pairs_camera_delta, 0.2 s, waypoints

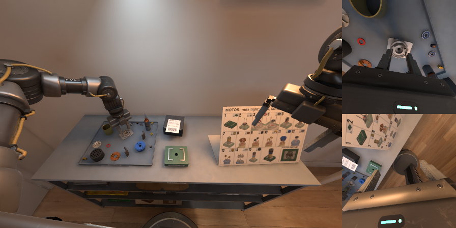R 299 51 311, 0 74 68, 70 48 -53, 110. L -280 92 687, 0 74 67, 74 -46 50, 42. Base. Camera 587, 0 -74 -67

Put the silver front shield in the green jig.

R: position x=+0 y=+0 z=+0 | L: rotation rx=+0.0 ry=+0.0 rz=+0.2 grip=-10
